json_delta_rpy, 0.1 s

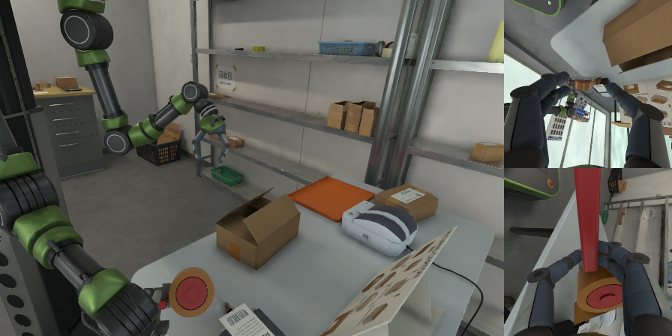R 484 -280 91, -20 86 -46, -10 45 89, 15, tips 0 -15 144, 12 18 147, -12 17 147. L 512 131 321, 3 -53 -85, 97 22 -11, 54, tips 0 36 145, 12 -35 147, -12 -35 147. Base. Camera 747 -749 666, -9 92 -39, 99 12 4

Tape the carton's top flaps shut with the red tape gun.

{"right": {"position": {"x": 3.0, "y": 3.7, "z": 24.2}, "rotation": {"roll": 2.9, "pitch": 0.4, "yaw": -4.0}, "grip": 0.00}}
